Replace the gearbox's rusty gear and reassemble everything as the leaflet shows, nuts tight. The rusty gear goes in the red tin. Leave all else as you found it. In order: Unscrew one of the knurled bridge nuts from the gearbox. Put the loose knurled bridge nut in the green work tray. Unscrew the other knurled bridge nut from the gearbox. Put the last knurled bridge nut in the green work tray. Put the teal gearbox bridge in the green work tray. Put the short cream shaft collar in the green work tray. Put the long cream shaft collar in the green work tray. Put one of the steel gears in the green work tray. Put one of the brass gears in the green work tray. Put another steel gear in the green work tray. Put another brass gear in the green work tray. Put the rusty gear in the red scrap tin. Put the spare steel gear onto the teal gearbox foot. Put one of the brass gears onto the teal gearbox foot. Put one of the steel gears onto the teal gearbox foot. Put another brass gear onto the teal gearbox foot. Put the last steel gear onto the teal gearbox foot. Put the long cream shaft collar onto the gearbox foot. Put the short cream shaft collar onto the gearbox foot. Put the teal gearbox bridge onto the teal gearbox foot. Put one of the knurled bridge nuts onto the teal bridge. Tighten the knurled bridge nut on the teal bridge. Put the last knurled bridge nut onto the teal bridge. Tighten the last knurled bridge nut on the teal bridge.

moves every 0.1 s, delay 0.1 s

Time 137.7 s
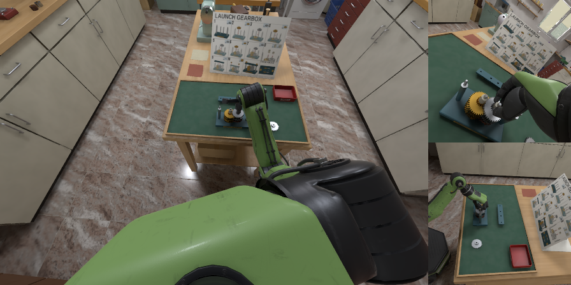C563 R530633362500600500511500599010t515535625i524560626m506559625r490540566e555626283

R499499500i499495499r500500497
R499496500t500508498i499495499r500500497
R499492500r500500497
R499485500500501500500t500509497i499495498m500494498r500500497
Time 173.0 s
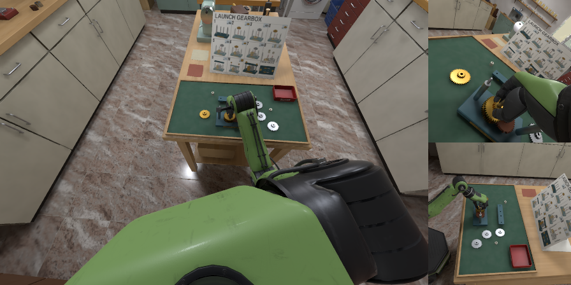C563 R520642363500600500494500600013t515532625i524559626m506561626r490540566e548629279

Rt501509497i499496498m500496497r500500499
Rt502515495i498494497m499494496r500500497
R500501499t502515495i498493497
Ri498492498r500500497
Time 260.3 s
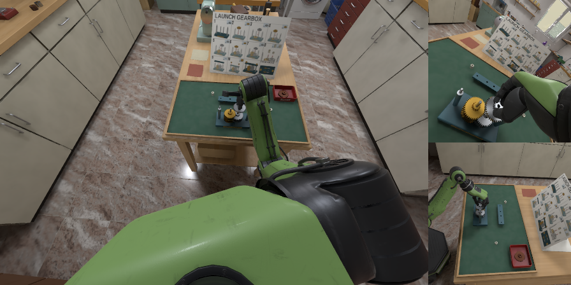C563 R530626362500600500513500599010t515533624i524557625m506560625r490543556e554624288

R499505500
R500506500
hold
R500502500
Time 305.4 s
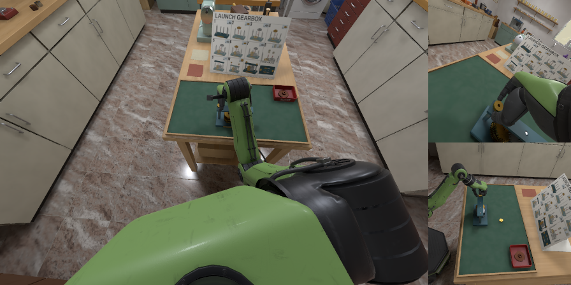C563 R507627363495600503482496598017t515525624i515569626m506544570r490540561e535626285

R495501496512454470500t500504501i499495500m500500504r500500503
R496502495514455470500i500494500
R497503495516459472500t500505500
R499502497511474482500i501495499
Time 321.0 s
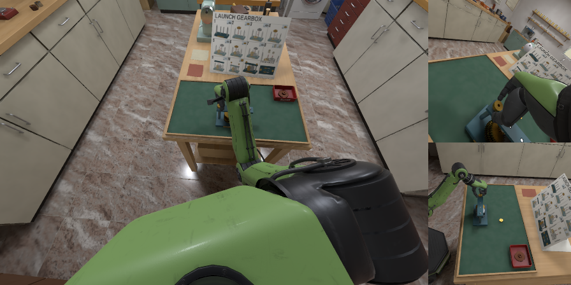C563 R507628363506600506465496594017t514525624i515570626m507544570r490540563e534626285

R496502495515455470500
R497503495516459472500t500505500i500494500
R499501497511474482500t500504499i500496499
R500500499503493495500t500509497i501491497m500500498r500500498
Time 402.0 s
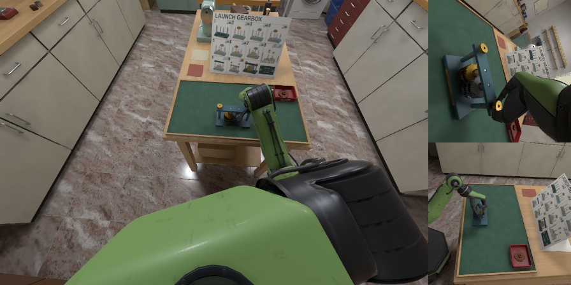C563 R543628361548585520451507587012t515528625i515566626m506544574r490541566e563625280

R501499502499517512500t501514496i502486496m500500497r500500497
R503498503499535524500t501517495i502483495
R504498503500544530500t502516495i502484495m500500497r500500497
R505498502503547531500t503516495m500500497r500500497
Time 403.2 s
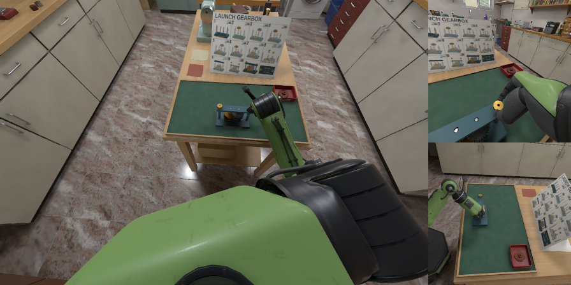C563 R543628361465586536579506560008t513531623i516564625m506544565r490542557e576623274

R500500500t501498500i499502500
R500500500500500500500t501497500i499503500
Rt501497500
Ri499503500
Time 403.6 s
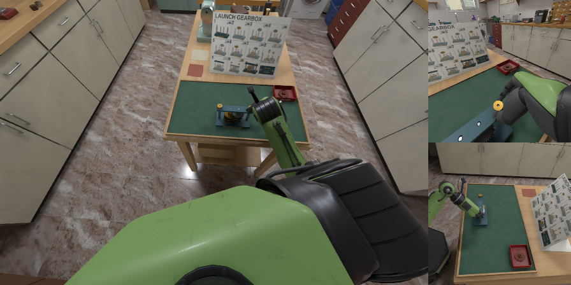C563 R543628361462582542583510555012t513528624i515566625m506544567r490541558e577623272

R500500500499498498500i500502500r500500501
R498499502493488487500t501498500m500499503r500500504
R497498504486477477500m500500505r500500505
R496497505484469472500t501498501m500500505r500500505
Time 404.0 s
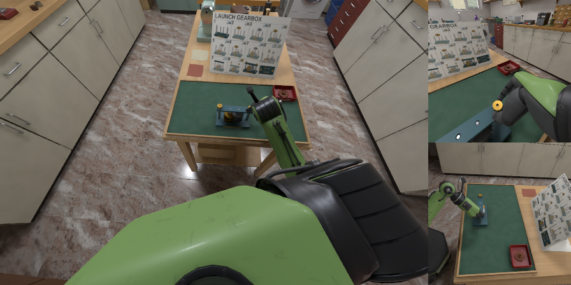C563 R543628361465586537580507560015t514526624i515569625m506543567r490540560e576623274

R496498504485466472500t501502501i500497500m500501505r500500504
R496498503487464473500t501504500i500496500
R496499502490465476500t501505500i500496500m500500502
R497500501494477485500t500504500i500496500
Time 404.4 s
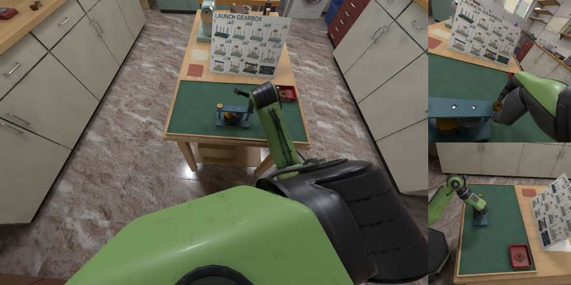C563 R543628361494600507543497590014t515527624i515567625m506544574r490540565e568622283

R499501500498494496500t501508498i501492498m500500499
R501500499504514509500t502520493i503480493m500500497r500500497
R503500498508529520500t503532486i505470486m500500497
R504500497511535525500t504533486i505469485m500500497r500500497
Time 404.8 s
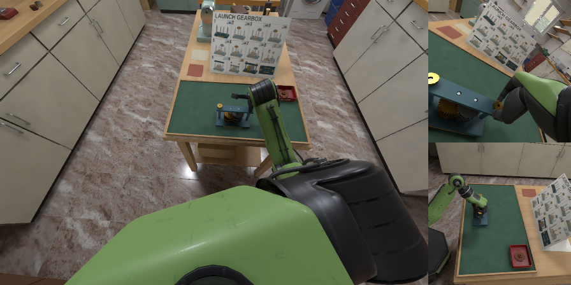C563 R543628361501600503532496595008t515531624i516564625m506544573r490540565e567623284

R504501496513536527500t507533485i505468484m500500497r500500497
R504502495516534529500t510532485m500500497
R505502494516530528500t509525491i502475490
R505501495511518518500t503508498i501491497m500500501r500500501
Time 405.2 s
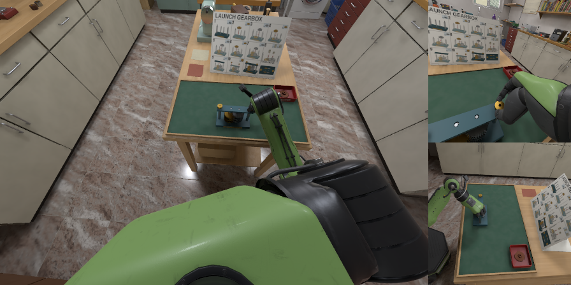C563 R543628361470591529574503567005t510533623i517563625m506544569r490540561e573623276

Rt500499500i501501500m500500502
Rt499498500i501502500
Rt499497500i500503500r500500501
Rt499497500i500503500
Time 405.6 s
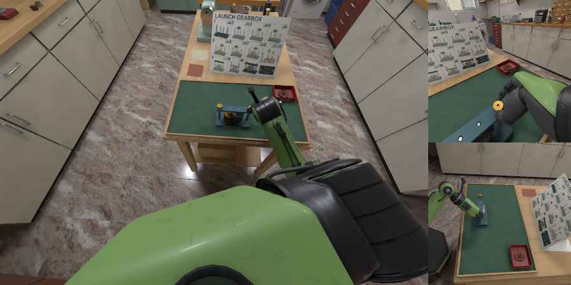C563 R543628361462582543583510555010t510530623i518565625m506544570r490540562e577623272

hold
Rt502496500i499501500m500500502r500500502
R500500500t504497500i498501500m500500503r500500503
R500499500t505495501i498503500m500500503
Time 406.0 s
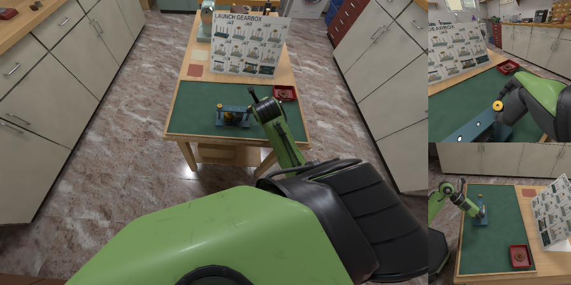C563 R543628361462582542583510555014t509527623i518568625m506544571r490540563e577622272

R499491501497497495500
R499482502493494490500t502495500i499505500r500500501
R499471503492494489500t501488500i499513500
R503463503492494488500t500481500i499519500
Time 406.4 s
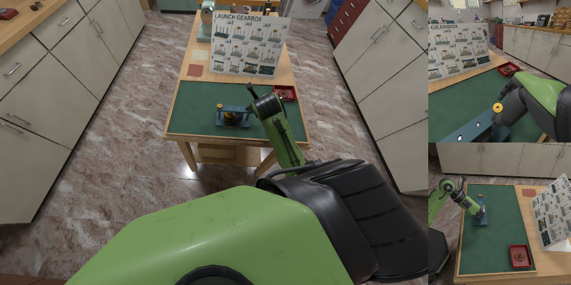C563 R543625361466586537581507558021t514521624i516572625m506544574r490540565e575622277

R513457504497490483500t500485500i500515500
R521455506501485477500
R523461506502484476500
R518471505500486479500
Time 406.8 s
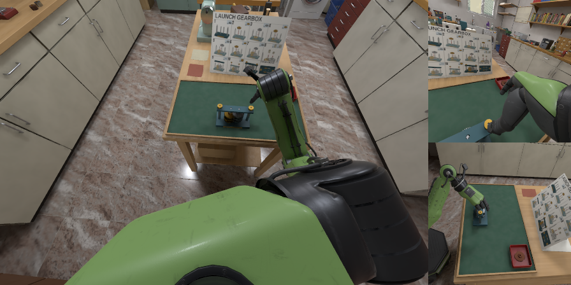C563 R549608362484594529572491569048t515504624i515590625m506544574r490540566e575616290

R509484504497487483500
R502494502495487486500
R499499501494487487500
R498500501494488489500
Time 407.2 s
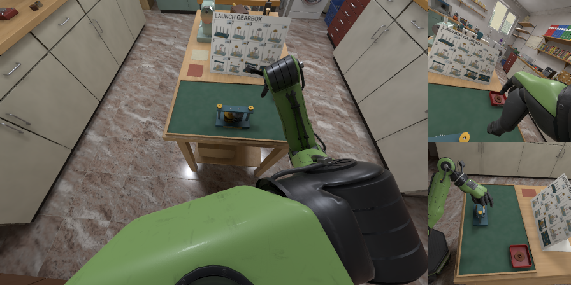C563 R554600364503597525552477582049t515503624i515591625m506544574r490540566e578612295

R498500501496493493500
hold
R500500500500500500500
hold
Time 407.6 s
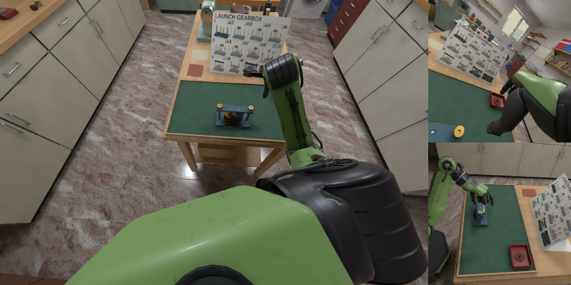C563 R554600364511597520539477589049t515503624i515591625m506544574r490540566e576612296

hold
hold
hold
hold
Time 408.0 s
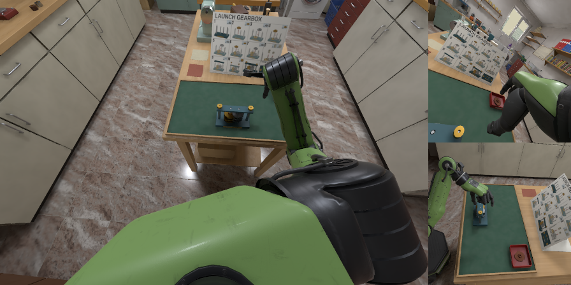C563 R554600364511597521539477589049t515503624i515591625m506544574r490540566e576612296

hold
hold
hold
hold
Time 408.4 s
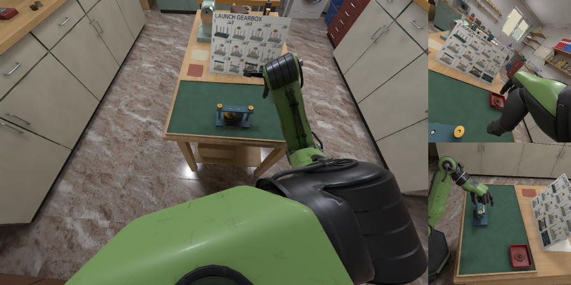C563 R554600364511597521539477589049t515503624i515591625m506544574r490540566e576612296

done
